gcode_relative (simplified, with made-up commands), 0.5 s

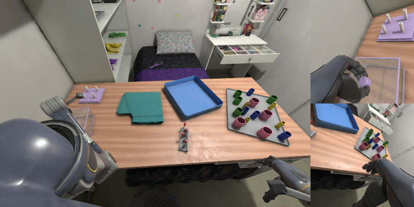R 328 -275 185, 0 0 -100, 100 0 0, 96, tips 15 -12 123, 21 106 124, 4 106 125, -13 107 122, -28 104 102. L 263 620 99, 1 0 -100, -24 -97 -1, 18, tips 15 -29 124, 24 -62 125, 6 -61 124, -10 -40 61, -21 -40 55. Base. Head 24 49. Camera 103 31 665, 60 27 -75, 41 -91 0

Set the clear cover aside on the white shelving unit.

T1 G91 G1 X0.3 Y1.0 Z0.2
T2 G91 G1 X-4.6 Y1.2 Z20.3 A0.0 B0.0 C0.0 S2.8
T2 M100 (thumb) -0.9 0.8 1.0
T2 M100 (middle) 0.3 -1.3 0.3
T2 M100 (ring) 0.3 -0.8 -4.5
T2 M100 (little) -1.0 -1.3 -3.9
